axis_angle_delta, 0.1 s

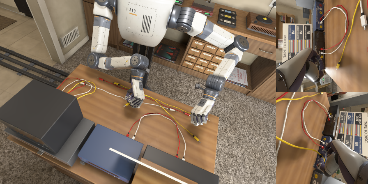R 498 79 901, 49 -44 -75, 56 82 -11, 2, tips 18 34 106, 19 57 107, 6 45 63, -10 43 55, -22 42 50. L 484 447 898, 50 43 -75, -68 73 -2, 0, tips 17 -40 106, 19 -51 107, 6 -44 68, -10 -41 60, -21 -40 55. Camera 916 187 1572, -60 -10 -79, -30 95 10

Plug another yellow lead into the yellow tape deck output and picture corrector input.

right position: 1.6 2.6 -0.3; rotation: 0.04 0.16 0.99 6.1; gripper: 0.0; thumb: 0.0 0.6 -0.4; index: 0.1 -0.6 -0.4; middle: 0.0 0.0 0.0; ring: -0.1 0.0 0.0; little: 0.1 -0.1 0.1
left position: 0.7 0.5 -1.5; rotation: -0.32 0.39 0.87 4.4; gripper: 0.4; thumb: 0.0 0.9 0.1; index: -0.1 -1.1 0.0; middle: 0.0 0.0 0.2; ring: 0.0 0.0 0.1; little: 0.0 0.0 0.1
